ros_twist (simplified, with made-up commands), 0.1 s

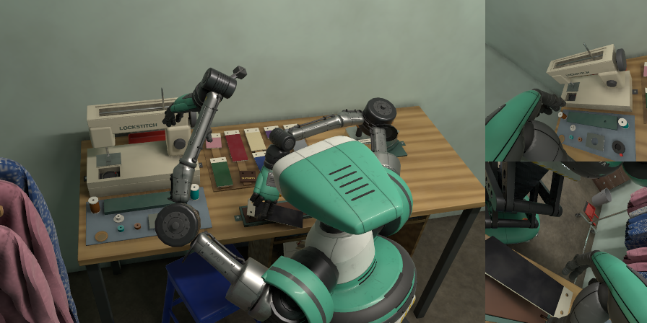R 395 -103 869, 38 1 -93, -59 77 -23, 67, tips 15 6 125, 24 88 126, 6 88 125, -10 40 66, -22 39 60. L 549 26 1156, 0 0 -100, -100 0 0, 96, tips 15 12 123, 21 -106 124, 4 -106 125, -13 -107 122, -28 -104 102. Base. Camera -183 771 1986, 45 -59 -67, -78 -63 4

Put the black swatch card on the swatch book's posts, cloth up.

right_twist: {linear: {x: -0.009, y: -0.005, z: -0.010}, angular: {x: -0.01, y: -0.20, z: -0.06}}
right_gripper: {position: 0.067}
right_thumb: {thumb_x: 0.000, thumb_y: 0.000, thumb_z: 0.000}
right_index: {index_x: 0.000, index_y: 0.000, index_z: 0.000}
right_middle: {middle_x: 0.000, middle_y: 0.000, middle_z: 0.000}
right_ring: {ring_x: 0.000, ring_y: 0.000, ring_z: 0.000}
right_little: {little_x: 0.000, little_y: 0.000, little_z: 0.000}
left_twist: {linear: {x: 0.000, y: 0.000, z: 0.000}, angular: {x: 0.00, y: 0.00, z: 0.00}}
left_gripper: {position: 0.096}
left_thumb: {thumb_x: 0.000, thumb_y: 0.000, thumb_z: 0.000}
left_index: {index_x: 0.000, index_y: 0.000, index_z: 0.000}
left_middle: {middle_x: 0.000, middle_y: 0.000, middle_z: 0.000}
left_ring: {ring_x: 0.000, ring_y: 0.000, ring_z: 0.000}
left_little: {little_x: 0.000, little_y: 0.000, little_z: 0.000}
cmd_vel: {linear: {x: 0.000, y: 0.000}, angular: {z: 0.00}}
